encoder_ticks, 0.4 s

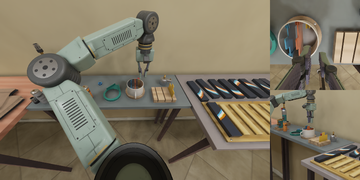R joints -48 113 71 100 63 103 121, 670 -64 159, 0 0 -100, -2 -100 0, 15. Torso joints 584. Camera 237 -3 466, 71 -2 -71, -3 -100 0
1502,3338,2850,3191,2760,3224,3425,15,584

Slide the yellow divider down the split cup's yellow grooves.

1651,3367,2887,3176,2743,3189,3300,15,584
